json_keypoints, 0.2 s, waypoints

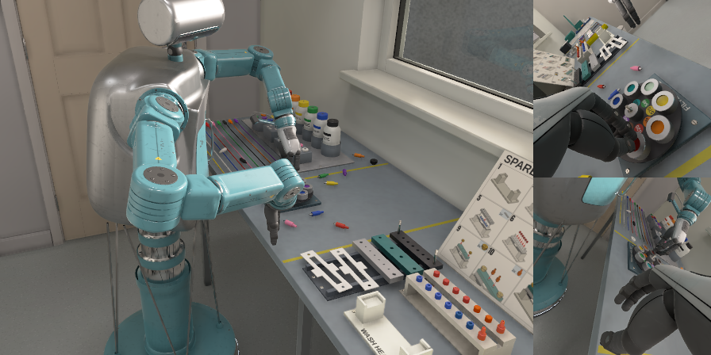R 340 -267 73, 0 0 -100, 0 100 0, 42, tips 15 18 124, 24 75 125, 7 75 125. L 390 90 60, -1 2 -100, -43 90 2, 0, tips 14 -41 124, 24 -49 125, 6 -50 125. Base. Camera 313 -1271 725, 1 89 -45, 100 0 1
{"right": {"points": [339.6, -267.5, 192.8, 340.0, -298.4, 72.7, 340.2, -236.3, 72.8], "thumb": [15.2, 18.3, 124.2], "index": [23.5, 75.4, 125.1], "middle": [6.7, 75.3, 125.4]}, "left": {"points": [391.4, 88.1, 180.4, 385.7, 99.0, 60.6, 394.2, 80.9, 60.2], "thumb": [14.0, -40.6, 124.2], "index": [23.8, -49.4, 125.3], "middle": [5.8, -49.6, 124.5]}, "base": [0.0, 0.0, 0.000]}

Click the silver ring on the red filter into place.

{"right": {"points": [339.9, -267.6, 192.3, 340.2, -298.3, 72.2, 340.3, -236.4, 72.3], "thumb": [15.2, 18.5, 124.2], "index": [23.6, 75.2, 125.1], "middle": [6.7, 75.5, 124.7]}, "left": {"points": [391.3, 88.1, 161.4, 385.7, 99.0, 41.6, 394.2, 80.9, 41.3], "thumb": [14.5, -43.6, 123.3], "index": [23.0, -48.5, 124.5], "middle": [6.2, -48.4, 124.1]}}
